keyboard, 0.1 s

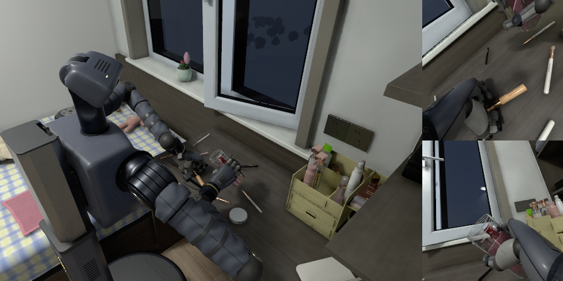R 58 739 891, 16 28 95, 74 -67 7, 36, tips 15 22 125, 20 81 127, 4 64 126, -13 77 121, -28 83 109. L -71 874 977, 4 99 -10, -91 0 -42, 16, tips 17 -25 106, 17 -69 108, 7 -44 74, -10 -40 66, -22 -39 60. Base. Camera 880, 0 57 82, 100 0 0

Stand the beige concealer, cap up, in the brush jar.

R> x15 ring 0 4 1 L> f2 x1
